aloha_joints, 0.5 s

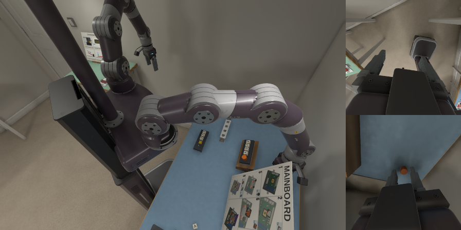R joints 39 74 5 68 -9 31 -95, 436 -511 29, -3 -8 -100, 90 -44 0, 36. L joints 42 20 29 102 0 29 -42, 328 426 207, 0 0 -100, 0 -100 0, 94. Torso joints 851. Base. Camera -35 -540 805, 28 61 -74, 83 -54 -13
[0.730, 0.352, 0.502, 1.789, 0.001, 0.499, -0.731, 1.00, 0.673, 1.298, 0.088, 1.193, -0.159, 0.545, -1.650, 0.39, 0.851, 0.000, 0.000, 0.000]

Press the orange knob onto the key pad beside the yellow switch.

[0.730, 0.352, 0.502, 1.789, 0.001, 0.499, -0.730, 1.00, 0.672, 1.337, 0.088, 1.161, -0.162, 0.535, -1.646, 0.39, 0.851, 0.000, 0.000, 0.000]
